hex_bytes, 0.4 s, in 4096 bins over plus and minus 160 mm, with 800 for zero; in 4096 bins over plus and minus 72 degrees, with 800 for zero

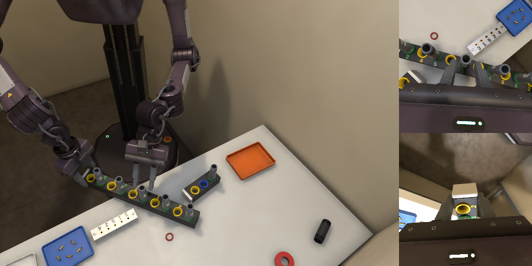R -299 789 458, 23 97 -8, 35 0 94, 45. L -113 720 399, -10 82 -57, -99 0 17, 34. Camera 820, 5 77 64, 100 -7 0

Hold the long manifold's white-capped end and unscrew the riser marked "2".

7FE8067FE800800800AEE8D062262D81A6FD750B95
